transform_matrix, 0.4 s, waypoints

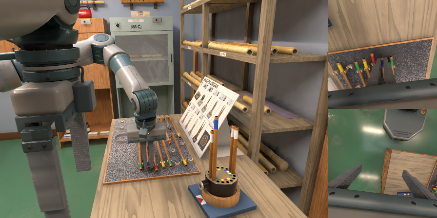R 469 -231 277, 0 0 -100, 0 100 0, 128. L 600 202 37, 1 17 -99, -100 0 -1, 9. Base. Camera 567 -526 489, 13 94 -31, 99 -14 -3
right matrix: -1.000 0.000 -0.003 0.469 0.000 1.000 0.001 -0.231 0.003 0.001 -1.000 0.277; gripper: 0.128
left matrix: -0.004 -1.000 0.006 0.600 -0.986 0.004 0.170 0.202 -0.170 -0.005 -0.986 0.037; gripper: 0.009
base: 0.000 0.000 0.000

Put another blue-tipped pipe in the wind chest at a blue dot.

right matrix: -1.000 0.000 -0.003 0.469 0.000 1.000 0.001 -0.231 0.003 0.001 -1.000 0.278
left matrix: 0.016 -1.000 0.026 0.650 -0.957 -0.023 -0.288 0.162 0.289 -0.020 -0.957 0.174; gripper: 0.000
